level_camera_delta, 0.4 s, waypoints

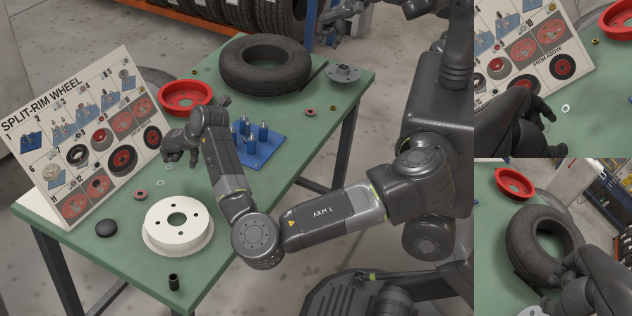R 283 773 1410, 0 100 0, -92 0 39, 11, tips 15 28 125, 15 65 125, 6 43 73, -10 40 66, -21 39 60. L -139 872 977, 4 99 9, 88 1 -48, 21, tips 15 -22 125, 15 -72 126, 6 -44 74, -10 -40 66, -21 -39 60. Base. Camera 940, 0 66 75, 100 0 0

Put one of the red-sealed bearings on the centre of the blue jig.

R500500500500500500499t500499500i500500500m500500500r500500500l501500500 L414508451504499497506t500503500i500497500r500500500l501500499 B500500500
